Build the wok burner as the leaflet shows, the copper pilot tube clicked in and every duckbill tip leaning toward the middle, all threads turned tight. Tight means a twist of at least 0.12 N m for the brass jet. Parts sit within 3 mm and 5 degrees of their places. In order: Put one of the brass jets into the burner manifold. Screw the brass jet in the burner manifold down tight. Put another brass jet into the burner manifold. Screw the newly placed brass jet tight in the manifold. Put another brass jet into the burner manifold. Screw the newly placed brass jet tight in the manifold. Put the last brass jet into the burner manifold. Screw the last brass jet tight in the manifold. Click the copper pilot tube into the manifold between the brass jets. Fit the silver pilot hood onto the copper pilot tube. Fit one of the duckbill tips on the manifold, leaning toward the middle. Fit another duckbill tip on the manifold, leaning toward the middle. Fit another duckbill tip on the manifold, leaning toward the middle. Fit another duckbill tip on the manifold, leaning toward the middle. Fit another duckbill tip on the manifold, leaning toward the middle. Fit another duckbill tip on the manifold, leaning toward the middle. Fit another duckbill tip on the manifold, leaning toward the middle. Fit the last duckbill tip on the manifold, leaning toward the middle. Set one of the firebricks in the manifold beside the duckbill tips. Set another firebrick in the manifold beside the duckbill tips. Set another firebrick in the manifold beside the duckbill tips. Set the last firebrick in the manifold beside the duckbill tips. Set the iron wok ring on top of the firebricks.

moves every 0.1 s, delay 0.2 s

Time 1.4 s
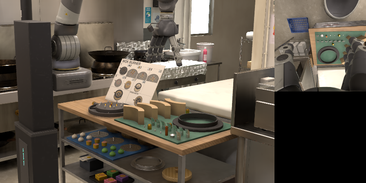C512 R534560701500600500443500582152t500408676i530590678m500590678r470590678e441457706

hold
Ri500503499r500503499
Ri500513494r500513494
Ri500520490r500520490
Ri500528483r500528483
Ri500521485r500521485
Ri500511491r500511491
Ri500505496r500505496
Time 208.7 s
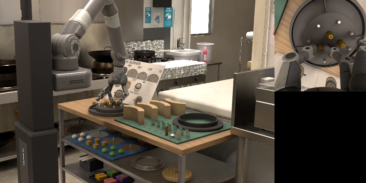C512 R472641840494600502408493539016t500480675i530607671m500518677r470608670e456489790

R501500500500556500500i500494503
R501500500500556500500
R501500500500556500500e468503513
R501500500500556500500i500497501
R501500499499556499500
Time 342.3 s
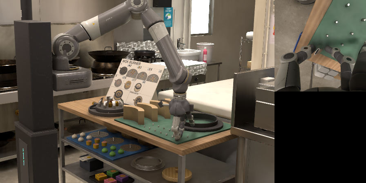C512 R551649707501600505538495592026t500474676i530622659m500523678r470625657e502504744

R500501500t500504500m500495500
Rt500504500i500503497m500495500
Rt500504500m500495500
Rt500504500m500495500
Rt500502499i500503497m500496498r500499501
Rt500506497i500501499m500490495r500494505
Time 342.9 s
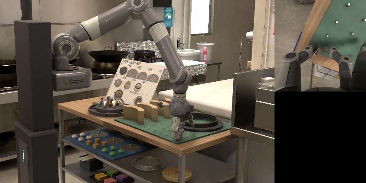C512 R551649707502600505538495592014t500479676i530621660m500517679r470625657e502504743

Rt500510496i500497503m500483493r500493506
R499500500i500494505m500483493r500492506
Rt500510496i500492506r500492506
Rt500511496i500492506r500492506
Rr500492505
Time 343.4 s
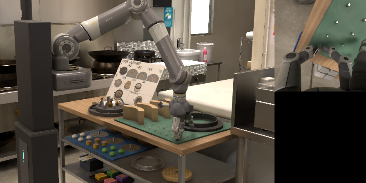C512 R551650707502600505538495592011t500480675i530616664m500515678r470617663e502504743

Ri500496503r500492505
R500499500r500492505
R500494500r500492505
R500488501r500492505
R499478502e491487506
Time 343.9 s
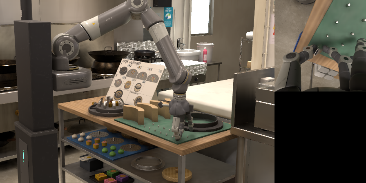C512 R551649707502600505538495592011t500481675i530608670m500515678r470605671e502504743

R497469504500499500500e485480509
R492461515e477472514
R485459529500498500500e469467521
R478468543500497500500e466470525
R473482551500496501500e467476527
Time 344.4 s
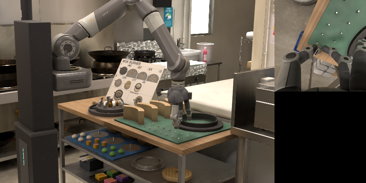C512 R549633712502600505537495593011t500481675i530608670m500515678r470598675e495494747

R471492554500496501500e470482527
R471496555500496501500
R471498555500496501500
R471498556500496501500
R471498556500496501500e469492524
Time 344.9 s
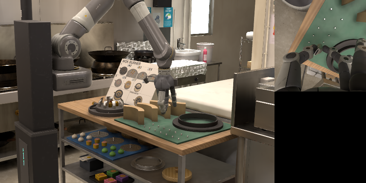C512 R534626740502600505530495595011t500481675i530608670m500515678r470598675e477481761

R470498555500496501500e468494524
R470497555500496500500e468494521
R471497555500496500500e469495520
R471498555501496501500e471498519
R471498555501496501500
